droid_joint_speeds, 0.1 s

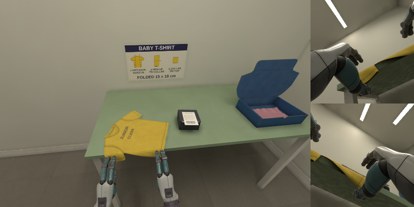R joints 27 26 -45 99 -126 -59 134, 618 -60 760, 99 10 -4, 4 0 100, 86, tips 21 4 153, 30 111 154, 5 111 154. L joints 42 45 -68 100 -107 -79 131, 610 163 752, 100 -8 -4, -4 1 -100, 87, tips 21 -4 153, 30 -112 155, 6 -111 155. Torso joints 412. Base. Head -5 35. Camera 232 -8 1381, 82 -7 -57, -9 -100 0

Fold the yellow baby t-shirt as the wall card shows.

[0.08, -0.10, 0.09, -0.14, -0.06, 0.10, 0.10, 0.27, 0.000, 0.000, 0.000, 0.000, 0.000, 0.000, 0.000, 0.000, 0.000, 0.17, -0.03, -0.07, -0.14, 0.09, 0.02, 0.07, 0.27, 0.000, 0.000, 0.000, 0.000, 0.000, 0.000, 0.000, 0.000, 0.000, 0.001, 0.000, 0.000, 0.00, 0.00, 0.00]
